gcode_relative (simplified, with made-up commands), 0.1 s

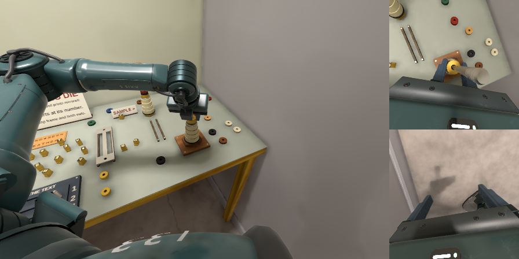R -32 -373 320, -19 -5 -98, -81 58 13, 110. L 502 196 951, 50 11 -86, 22 -98 0, 32. Base. Head 21 42. Camera 107 30 1276, 69 27 -67, 36 -93 0

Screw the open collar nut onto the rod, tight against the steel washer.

T2 G91 G1 X-0.1 Y-0.7 Z0.6 A0.0 B0.2 C-3.5 S22.5
